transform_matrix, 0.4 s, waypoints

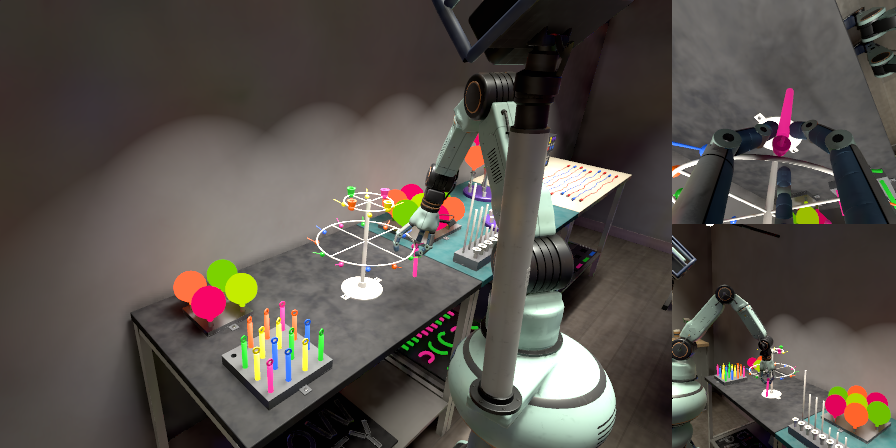R 406 -213 938, 15 11 -98, -41 91 4, 43, tips 0 -15 147, 12 8 146, -51 30 147. Base. Camera -279 831 1579, 64 -64 -42, -69 -72 4
matrix: -0.901 -0.406 0.152 0.406 -0.393 0.913 0.110 -0.213 -0.183 0.040 -0.982 0.938; gripper: 0.043; thumb: 0.000 -0.015 0.147; index: 0.012 0.008 0.146; middle: -0.051 0.030 0.147
base: 0.000 0.000 0.000

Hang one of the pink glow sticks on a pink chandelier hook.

matrix: -0.901 -0.406 0.152 0.406 -0.393 0.913 0.111 -0.214 -0.184 0.040 -0.982 0.938; gripper: 0.048; thumb: 0.000 -0.021 0.146; index: 0.015 0.010 0.146; middle: -0.048 0.028 0.147
